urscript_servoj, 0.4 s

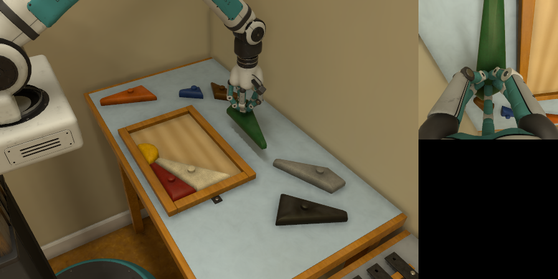R joints -2 52 86 0 42 -113, 665 25 99, 1 0 -100, -43 90 0, 15, tips 0 -13 145, 12 -4 145, 10 13 145, -11 15 146, -15 -5 146. Torso joints 830. Base. Camera 113 -744 763, 37 67 -65, 87 -49 -2
servoj([-0.0388, 0.9018, 1.5045, 0.0027, 0.7249, -1.9784])
rq_move(231)
set_thumb([0.000, -0.013, 0.145])
set_index([0.012, -0.004, 0.145])
set_middle([0.010, 0.013, 0.145])
set_ring([-0.011, 0.015, 0.146])
set_little([-0.015, -0.005, 0.146])
set_torso([0.830])
set_base([0.000, 0.000, 0.0000])

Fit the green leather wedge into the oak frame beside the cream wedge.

servoj([0.0079, 0.7981, 1.7071, 0.0021, 0.6303, -1.4420])
rq_move(255)
set_thumb([0.000, 0.009, 0.131])
set_index([-0.016, 0.006, 0.123])
set_middle([-0.010, -0.012, 0.122])
set_ring([0.009, -0.012, 0.123])
set_little([0.016, 0.005, 0.122])
